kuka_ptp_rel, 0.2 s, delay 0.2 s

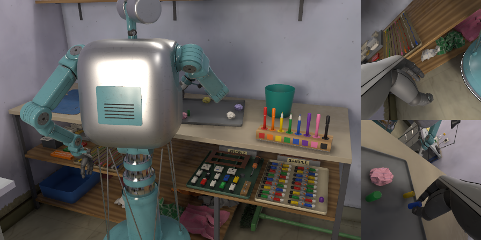R joints 52 20 -42 80 77 -87 -89, 500 -77 815, 22 14 -97, -53 85 0, 2, tips 15 33 124, 16 58 125, 6 44 69. L joints -45 24 -1 105 10 -27 15, 111 323 564, -26 0 -97, -97 0 26, 46, tips 15 -16 124, 21 -77 125, 4 -77 125. Torso joints 269. Base. Camera -1258 -467 1456, 91 19 -38, 19 -98 -4

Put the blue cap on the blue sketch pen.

R: PTP_REL {A1 -2.36, A2 6.25, A3 4.27, A4 9.08, A5 1.29, A6 -0.48, A7 7.67}
R: GRIP(0.0)
